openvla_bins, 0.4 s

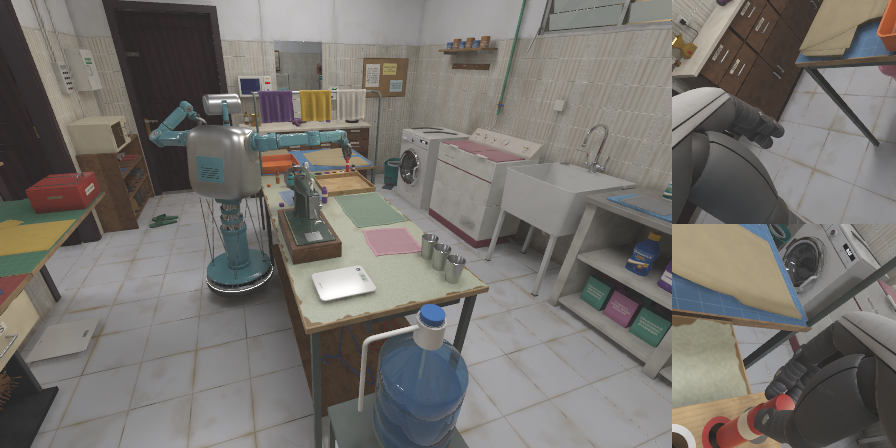R 81 -493 2337, 5 87 48, 51 -44 74, 10, tips 17 34 124, 20 57 125, 4 61 125. L -989 -673 2325, -1 89 46, -27 44 -86, 96, tips 15 12 123, 21 -106 124, 4 -106 125. Base. Camera 1576, 1 -89 -46

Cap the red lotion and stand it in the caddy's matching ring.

128 135 132 127 128 128 0 128 128 128 128 128 128 128 128 128 128 128 128 128 128 128 255 128 128 128 128 128 128 128 128 128 128 128 128
